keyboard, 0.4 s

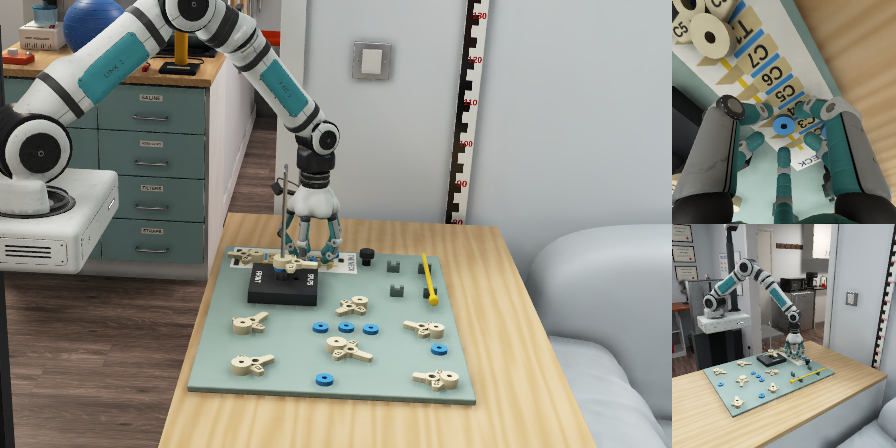R -8 765 1873, 0 100 0, 100 0 0, 52, tips 0 -34 146, 32 -11 146, 20 27 147, -20 28 146, -32 -10 147. Base. Camera 802, 2 35 94, 100 -6 0

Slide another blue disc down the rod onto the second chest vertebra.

> a1 f8 x12 thumb 0 6 0 index -5 2 0 middle -4 -5 0 ring 3 -4 0 little 6 2 0
